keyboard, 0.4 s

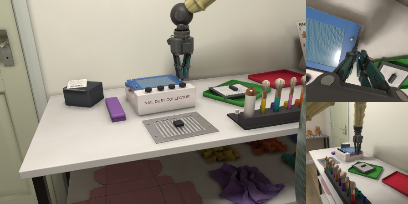R 108 289 1041, 0 100 0, 95 0 30, 10. Base. Camera 387, -2 37 93, 100 4 0

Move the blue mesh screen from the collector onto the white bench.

> r16 w1 x10
